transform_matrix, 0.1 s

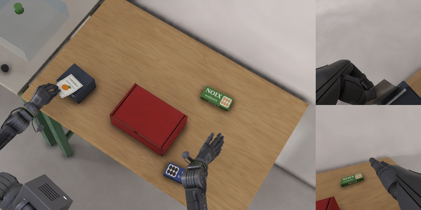R 619 -240 168, 42 63 -65, 84 -53 3, 24, tips 47 87 62, 23 120 82, 3 128 86, -15 121 82, -33 102 72. L 514 358 114, 84 -11 -53, -53 6 -85, 0, tips 13 -34 104, 18 -41 105, 4 -44 105, -10 -41 102, -23 -40 92. Base. Camera -5 -433 1905, 35 21 -91, 55 -84 1
right matrix: 0.329 0.844 0.423 0.619 0.564 -0.535 0.629 -0.240 0.758 0.032 -0.652 0.168; gripper: 0.024; thumb: 0.047 0.087 0.062; index: 0.023 0.120 0.082; middle: 0.003 0.128 0.086; ring: -0.015 0.121 0.082; little: -0.033 0.102 0.072
left matrix: -0.125 -0.526 0.841 0.514 -0.992 0.064 -0.107 0.358 0.002 -0.848 -0.530 0.114; gripper: 0.000; thumb: 0.013 -0.034 0.104; index: 0.018 -0.041 0.105; middle: 0.004 -0.044 0.105; ring: -0.010 -0.041 0.102; little: -0.023 -0.040 0.092
base: 0.000 0.000 0.000

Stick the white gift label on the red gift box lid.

right matrix: 0.138 0.967 0.212 0.621 0.714 -0.246 0.656 -0.229 0.687 0.061 -0.724 0.157; gripper: 0.025; thumb: 0.047 0.087 0.063; middle: 0.003 0.128 0.085; ring: -0.014 0.121 0.083; little: -0.033 0.103 0.072
left matrix: -0.138 -0.537 0.832 0.500 -0.990 0.072 -0.117 0.350 0.004 -0.840 -0.542 0.160; thumb: 0.014 -0.045 0.100; index: 0.017 -0.037 0.103; middle: 0.004 -0.040 0.104
base: 0.000 0.000 -0.001
